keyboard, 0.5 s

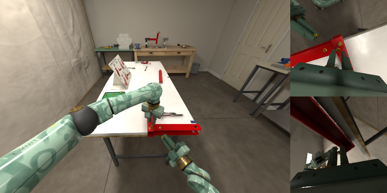R 106 488 302, -50 -1 87, -42 88 -23, 10. L 39 440 375, 1 100 0, -84 0 54, 18. Base. Head 0 35. Camera 531, 0 57 82, 100 0 0

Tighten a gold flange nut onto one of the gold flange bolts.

R> a24 f14 s1 k25 j44 x10
